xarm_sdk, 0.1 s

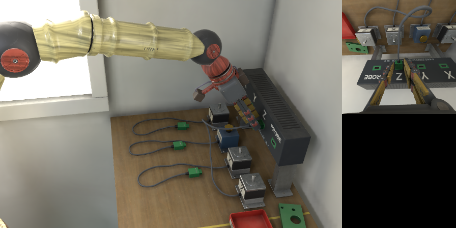R 819 299 171, 54 9 -84, -17 99 -1, 32. Camera 580 -515 812, 1 79 -61, 100 -1 1
arm.set_servo_cartesian([818.7, 298.6, 171.5, -179.5, 33.1, -170.1])
arm.set_gripper_position(206)

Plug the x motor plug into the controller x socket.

arm.set_servo_cartesian([814.4, 297.9, 176.1, -179.5, 33.1, -170.1])
arm.set_gripper_position(283)
